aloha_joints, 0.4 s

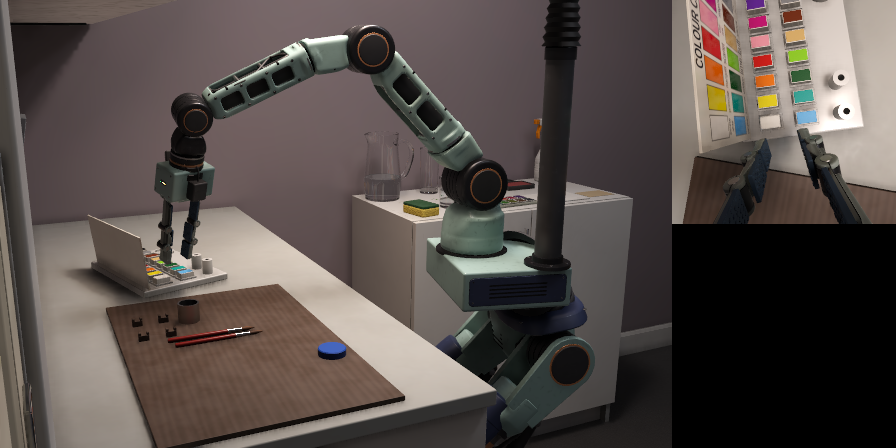R joints -9 36 -2 78 -15 59 66, 643 21 90, 17 -21 -96, -78 -62 0, 37. Torso joints 228. Base. Camera 534 1446 482, -14 -96 -24, -99 15 -1
[-0.159, 0.631, -0.028, 1.365, -0.257, 1.023, 1.159, 0.27, 0.228, 0.000, 0.000, 0.000]

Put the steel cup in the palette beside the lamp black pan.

[-0.281, 0.668, 0.031, 1.279, -0.197, 1.132, 1.227, 0.27, 0.228, 0.000, 0.000, 0.000]
